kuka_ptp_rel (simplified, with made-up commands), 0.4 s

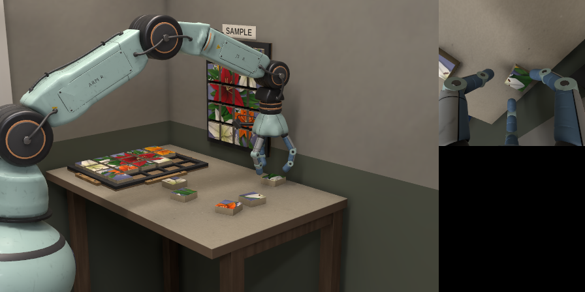R joints 10 45 60 2 65 -18, 610 -109 54, 0 0 -100, 99 12 0, 70, tips 0 -43 146, 37 22 147, -37 21 146. Torso joints 208. Base. Camera -568 -1231 542, 64 72 -26, 75 -67 -1

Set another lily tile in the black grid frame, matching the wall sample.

PTP_REL {A1 -0.18, A2 1.58, A3 0.85, A4 0.01, A5 -2.47, A6 1.73}
GRIP(70.4)
